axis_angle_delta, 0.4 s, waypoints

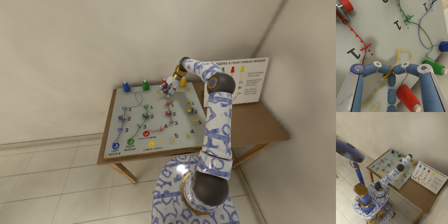R 654 89 835, 1 48 -88, 87 43 25, 9, tips 0 -13 132, 10 6 132, -12 6 132. Base. Head -6 51. Camera 15 142 1426, 62 -7 -78, -11 -99 0

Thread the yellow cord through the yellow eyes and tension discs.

position: 0.1 -2.4 -0.5; rotation: 0.02 0.13 0.99 2.8; gripper: 0.6; thumb: 0.0 0.2 -0.1; index: -0.1 0.0 -0.1; middle: 0.2 -0.2 -0.1
head: 0.1 0.0
